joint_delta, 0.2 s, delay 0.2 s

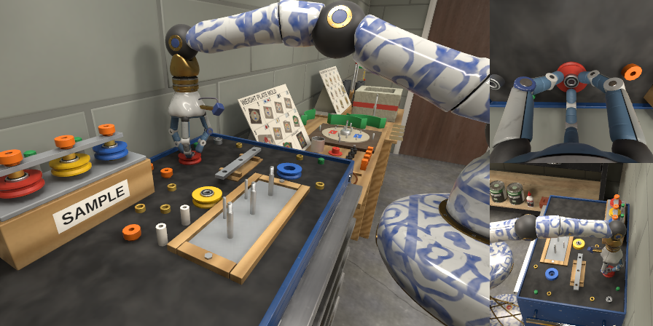R joints 6 61 31 44 -28 80 -46, 688 55 31, 0 0 -100, 48 88 0, 27, tips 0 -22 146, 18 10 147, -19 11 147. Torso joints 574. Base. Camera 234 569 295, 45 -79 -41, -87 -50 1

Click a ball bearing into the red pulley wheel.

R496498498484504515508505t500499500i503501500m498502500 B500500500
